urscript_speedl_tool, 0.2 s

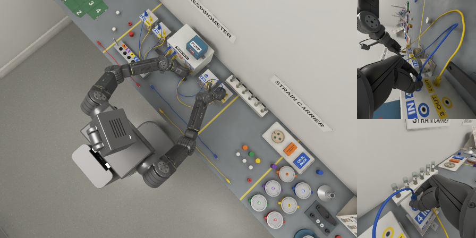R 276 1282 377, 22 71 67, 94 3 -34, 3, tips 13 28 105, 13 51 106, 5 37 55, -9 35 49, -18 34 45. L 55 1313 503, 54 73 41, -66 7 75, 2, tips 12 -30 103, 13 -52 105, 6 -38 53, -8 -36 47, -18 -35 43. Base. Camera 1428, 0 99 14, 100 0 0

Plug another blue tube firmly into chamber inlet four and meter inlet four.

speedl(in_tool([-0.013, 0.002, 0.016, 0.00, 0.00, 0.00]), a=5) # right
rq_move(255) # right
set_thumb([0.000, 0.000, 0.000]) # right
set_index([0.000, 0.000, 0.000]) # right
set_middle([0.000, 0.000, 0.000]) # right
set_ring([0.000, 0.000, 0.000]) # right
set_little([0.000, 0.000, 0.000]) # right
speedl(in_tool([-0.014, 0.001, 0.014, 0.00, 0.00, 0.00]), a=5) # left
rq_move(255) # left
set_thumb([0.000, 0.000, 0.000]) # left
set_index([0.000, 0.000, 0.000]) # left
set_middle([0.000, 0.000, 0.000]) # left
set_ring([0.000, 0.000, 0.000]) # left
set_little([0.000, 0.000, 0.000]) # left
set_base([0.000, 0.000, 0.00])
